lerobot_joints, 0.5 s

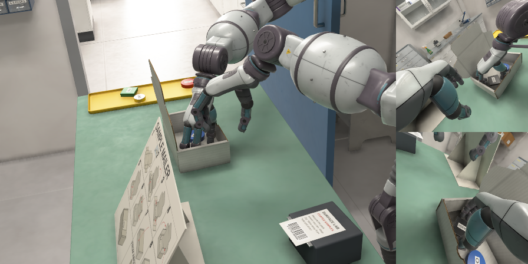R joints 49 50 -59 101 57 -50 6, 658 -184 885, 0 1 -100, 77 63 1, 62, tips 21 17 153, 30 99 155, 6 99 155. L joints 74 37 -78 113 41 -64 49, 645 -29 1037, 8 -5 -100, -86 50 -9, 68, tips 21 -14 153, 30 -102 155, 6 -102 154. Torso joints 566. Base. Camera 1037 1036 1675, -25 -83 -50, -94 34 -9
{"right_j1.pos": 49.4, "right_j2.pos": 49.8, "right_j3.pos": -58.9, "right_j4.pos": 101.3, "right_j5.pos": 56.7, "right_j6.pos": -50.3, "right_j7.pos": 5.8, "right_grip.pos": 52, "right_thumb_x.pos": 21.2, "right_thumb_y.pos": 16.6, "right_thumb_z.pos": 153.3, "right_index_x.pos": 30.3, "right_index_y.pos": 98.9, "right_index_z.pos": 154.7, "right_middle_x.pos": 5.6, "right_middle_y.pos": 99.4, "right_middle_z.pos": 154.9, "left_j1.pos": 73.8, "left_j2.pos": 37.0, "left_j3.pos": -78.2, "left_j4.pos": 112.8, "left_j5.pos": 41.4, "left_j6.pos": -64.1, "left_j7.pos": 48.7, "left_grip.pos": 57, "left_thumb_x.pos": 20.9, "left_thumb_y.pos": -14.0, "left_thumb_z.pos": 153.1, "left_index_x.pos": 30.2, "left_index_y.pos": -101.6, "left_index_z.pos": 154.9, "left_middle_x.pos": 5.6, "left_middle_y.pos": -102.5, "left_middle_z.pos": 154.3, "t1.pos": 566.0, "forward.pos": 0.0, "left.pos": 0.0, "turn_left.pos": 0.0}

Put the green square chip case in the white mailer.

{"right_j1.pos": 53.8, "right_j2.pos": 52.0, "right_j3.pos": -57.7, "right_j4.pos": 105.8, "right_j5.pos": 59.7, "right_j6.pos": -55.6, "right_j7.pos": 8.0, "right_grip.pos": 53, "right_thumb_x.pos": 21.1, "right_thumb_y.pos": 15.9, "right_thumb_z.pos": 153.2, "right_index_x.pos": 30.2, "right_index_y.pos": 99.8, "right_index_z.pos": 154.8, "right_middle_x.pos": 5.6, "right_middle_y.pos": 99.9, "right_middle_z.pos": 154.9, "left_j1.pos": 73.8, "left_j2.pos": 37.0, "left_j3.pos": -78.2, "left_j4.pos": 112.8, "left_j5.pos": 41.4, "left_j6.pos": -64.2, "left_j7.pos": 48.7, "left_grip.pos": 57, "left_thumb_x.pos": 21.0, "left_thumb_y.pos": -13.7, "left_thumb_z.pos": 153.1, "left_index_x.pos": 30.2, "left_index_y.pos": -101.8, "left_index_z.pos": 154.9, "left_middle_x.pos": 5.6, "left_middle_y.pos": -102.7, "left_middle_z.pos": 154.3, "t1.pos": 566.0, "forward.pos": 0.0, "left.pos": -0.1, "turn_left.pos": 0.0}
